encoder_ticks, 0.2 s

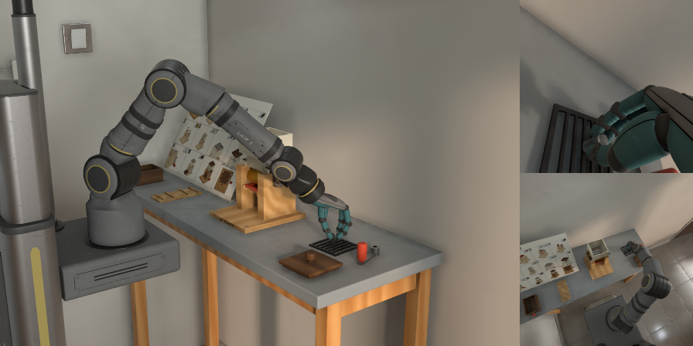R joints 59 29 22 106 16 9 -35, 478 -295 32, 6 -3 -100, 92 -39 7, 7, tips 13 29 104, 20 48 106, 6 49 105. Torso joints 460. Base. Camera -492 -1412 610, 54 79 -28, 83 -56 -1
2723,2377,2300,3250,2232,2148,1646,7,13,29,104,20,48,106,6,49,105,460,0,0,2048

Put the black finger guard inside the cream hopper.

2720,2358,2295,3248,2233,2167,1653,0,14,37,102,20,45,104,5,46,104,460,0,0,2048
